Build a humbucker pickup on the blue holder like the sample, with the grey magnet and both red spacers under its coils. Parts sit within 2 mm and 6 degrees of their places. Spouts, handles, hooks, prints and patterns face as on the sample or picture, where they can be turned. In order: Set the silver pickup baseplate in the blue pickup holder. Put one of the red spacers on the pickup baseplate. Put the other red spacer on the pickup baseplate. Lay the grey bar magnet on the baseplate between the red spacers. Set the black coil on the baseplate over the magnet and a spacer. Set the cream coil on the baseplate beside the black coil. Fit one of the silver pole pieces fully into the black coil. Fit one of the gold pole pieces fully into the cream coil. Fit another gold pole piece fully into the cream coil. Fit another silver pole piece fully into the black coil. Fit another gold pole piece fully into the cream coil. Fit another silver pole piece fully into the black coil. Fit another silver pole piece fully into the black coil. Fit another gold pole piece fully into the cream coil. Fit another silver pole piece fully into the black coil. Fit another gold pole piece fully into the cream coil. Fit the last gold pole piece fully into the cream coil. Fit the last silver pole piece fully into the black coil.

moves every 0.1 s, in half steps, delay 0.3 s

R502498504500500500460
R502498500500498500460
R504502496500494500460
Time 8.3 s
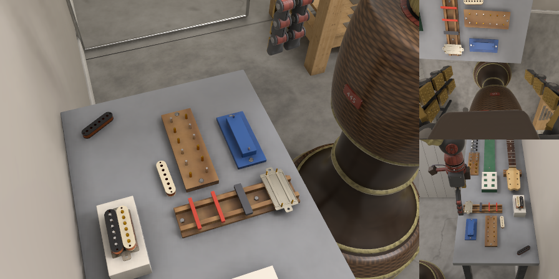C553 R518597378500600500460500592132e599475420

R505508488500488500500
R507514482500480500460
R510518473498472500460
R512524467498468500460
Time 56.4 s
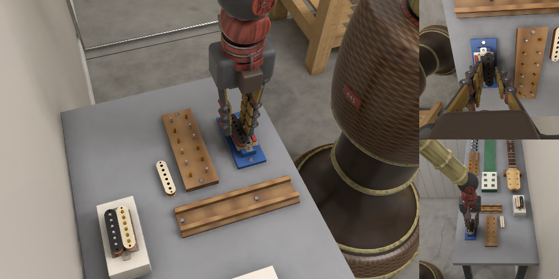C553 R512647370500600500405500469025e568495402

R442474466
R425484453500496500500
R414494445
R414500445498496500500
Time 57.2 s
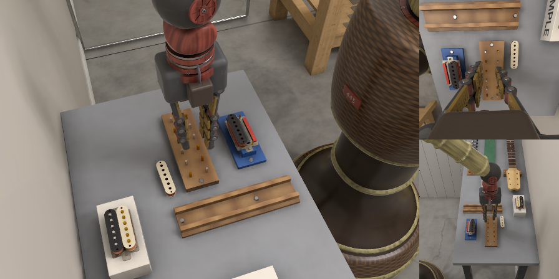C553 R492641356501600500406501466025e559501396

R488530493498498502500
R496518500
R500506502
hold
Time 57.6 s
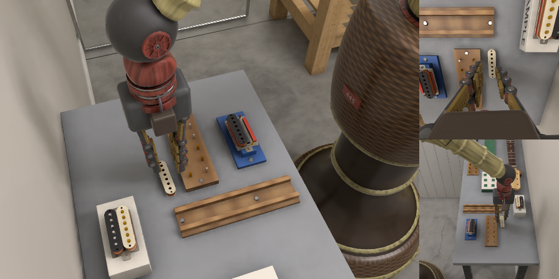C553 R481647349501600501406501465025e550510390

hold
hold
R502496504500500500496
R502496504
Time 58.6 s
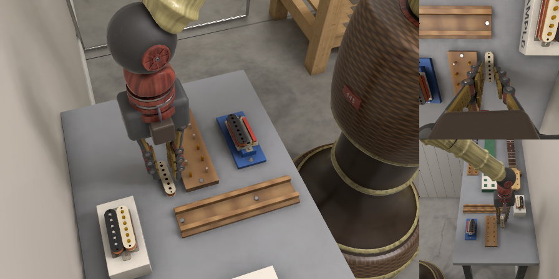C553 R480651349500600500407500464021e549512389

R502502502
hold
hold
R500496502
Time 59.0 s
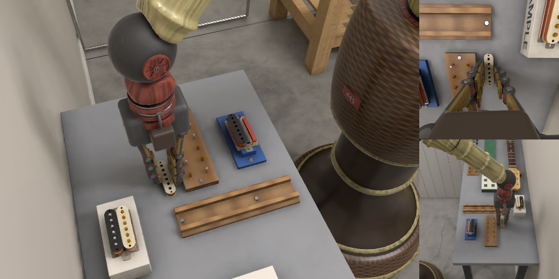C553 R480654348500600500407500464021e548514389

hold
hold
R500496504500500500492
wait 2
R502498502
hold
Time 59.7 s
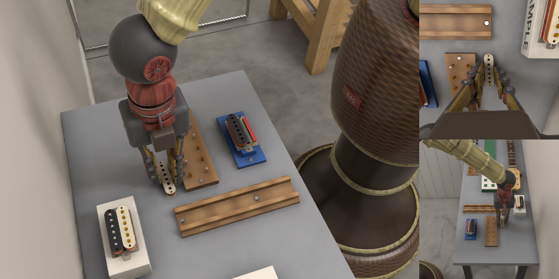C553 R480654348500600500407500464021e548514389

hold
hold
R502498502500500500495
hold
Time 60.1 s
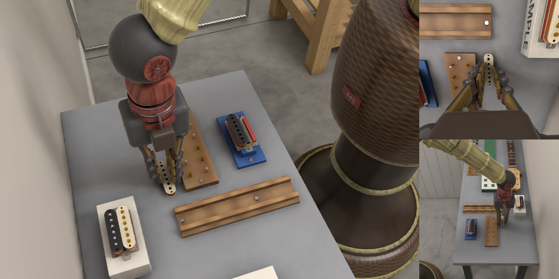C553 R480654348500600500407500464017e548514389

hold
R500486502
R502472504
R509448507
R523434517500502500500
R548432533
R575446549500504500500
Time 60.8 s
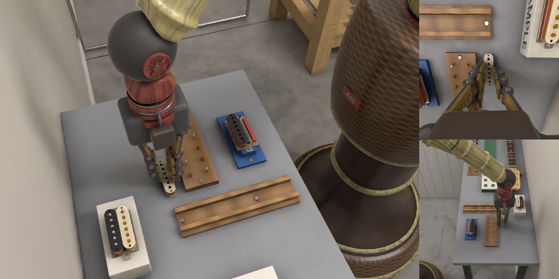C553 R480652348500600500407500464017e549513389

R592466558
R596482562500504498500
R594498560
R584506555
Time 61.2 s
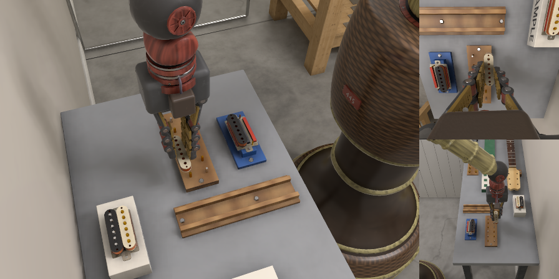C553 R490640354499600500406499466017e559501395

R569512546502502498500
R552516535
R532518522500502498500
R515518511
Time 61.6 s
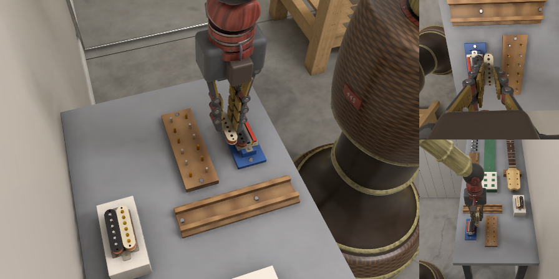C553 R509639367499600499405499467017e571492403

R504510504
hold
hold
R502496504
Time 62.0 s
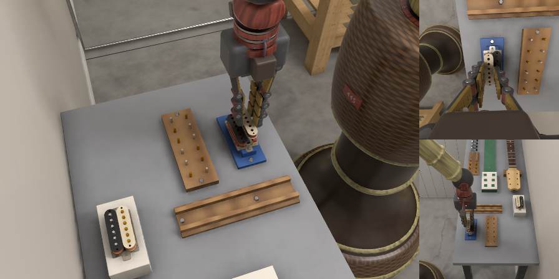C553 R517643371500600500405500469017e573492404

hold
R502500502
R502502502
R502504502
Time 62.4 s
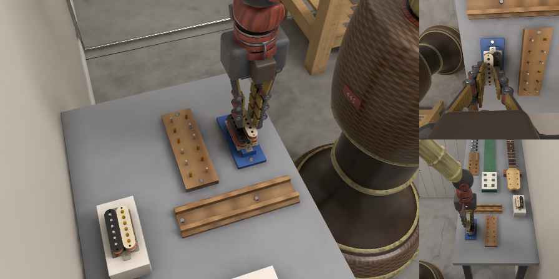C553 R517643371500600500405500469017e573492404

R500506502
R500506502
R500504504
hold
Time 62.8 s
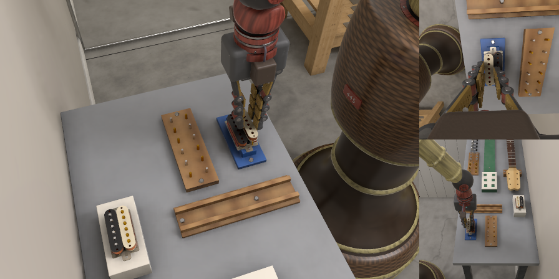C553 R517644371500600500405500469017e572492404

hold
hold
R502498502500502502510
R502498502500502502504
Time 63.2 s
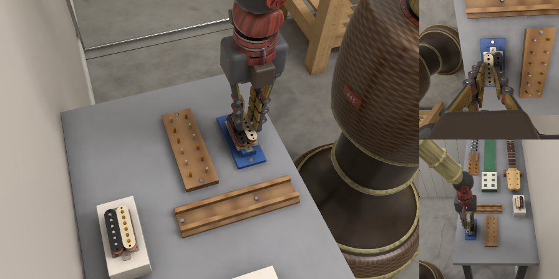C553 R517646371500600500405500469017e571493403

R502498502500500500500
hold
hold
R500498502
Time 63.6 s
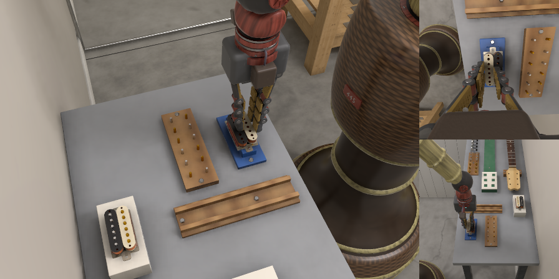C553 R517646371499600500405499469017e572493403

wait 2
R500484502500500500492
R498470500
R483460481500506500500
R467460460500514500500
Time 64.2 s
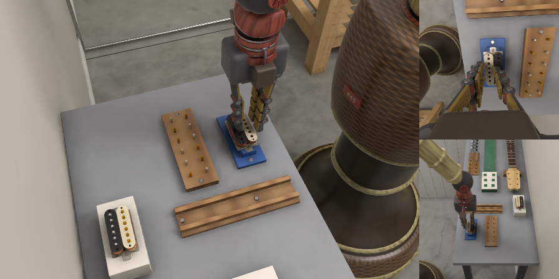C553 R517646371500600500405500469021e572493403

R448472439500520500500
R439490428500520500500
R443510432500520500500
R452524443498518500500
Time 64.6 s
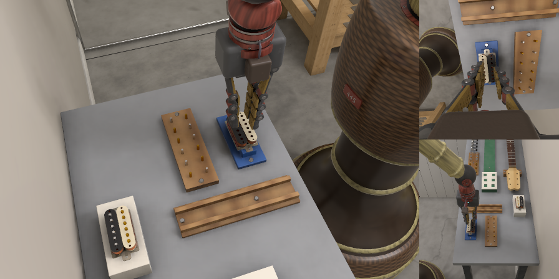C553 R513639367500600500403500474016e573491403

R470534464498514502500
R485538483498512502500
R496530496498508502500
R500520500
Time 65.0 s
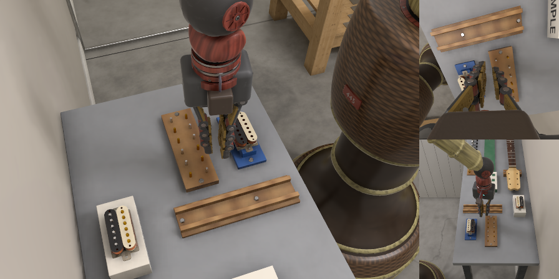C553 R501641352501600501401501488013e564498394

R500508502498502500500
Re488500493
hold
hold
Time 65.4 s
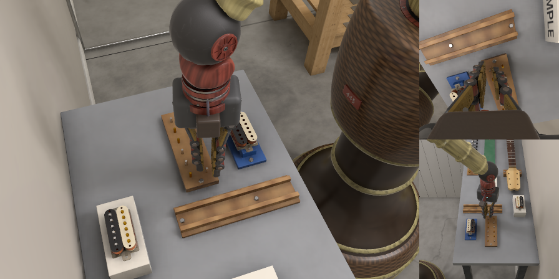C553 R499648349500600500400500494013e560503391

R500502502
R500506502
R500512502
R500512502
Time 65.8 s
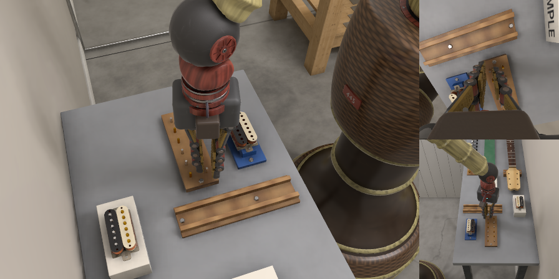C553 R499648349500600500400500495013e559503391

R500510502
R500506502
hold
hold
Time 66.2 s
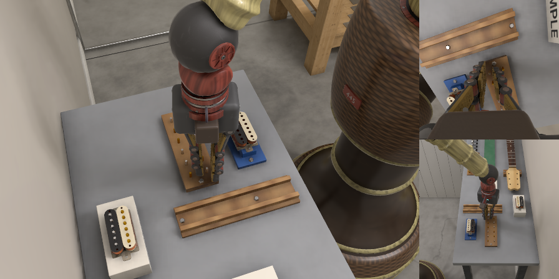C553 R499651349500600500400500495013e558505390

hold
R502496504500500500487
hold
hold
hold
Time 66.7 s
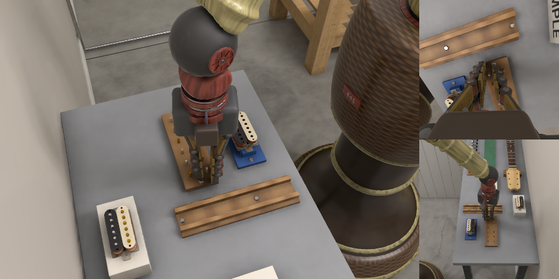C553 R499652349500600500400500495013e558505389

hold
hold
hold
hold
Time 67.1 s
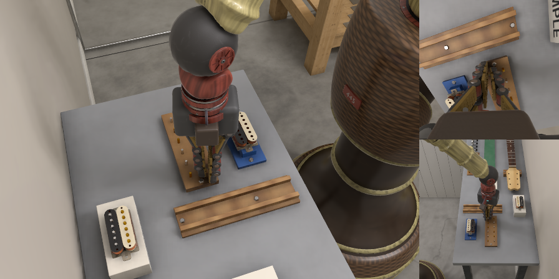C553 R499652349500600500400500495004e558505390

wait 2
R500488502
R500478502
R502460502
R507446508
